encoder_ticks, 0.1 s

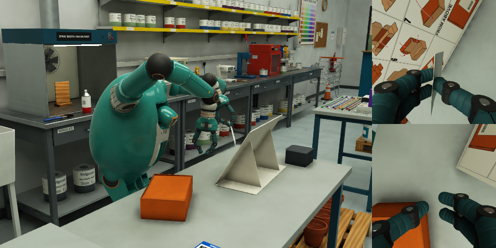R joints 127 68 -116 120 112 -64 55, 382 -193 967, -8 -1 -100, 99 14 -8, 12, tips 0 -15 145, 12 14 147, -12 14 146. L joints 84 51 -51 129 66 -102 95, 442 94 1027, 48 -5 -88, -87 -15 -46, 0, tips 0 6 144, 12 -6 146, -12 -6 146. Torso joints 469. Base. Camera 711 -1684 1438, -26 94 -23, 96 27 1
3488,2824,723,3415,3321,1321,2675,12,0,-15,145,12,14,147,-12,14,146,2999,2629,1468,3514,2795,887,3132,0,0,6,144,12,-6,146,-12,-6,146,469,0,0,2048

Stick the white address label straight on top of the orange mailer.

3488,2828,722,3418,3319,1322,2673,12,0,-15,146,12,14,147,-12,14,147,3002,2625,1467,3513,2795,884,3135,0,0,-4,139,12,6,140,-12,4,142,469,-6,-9,2048
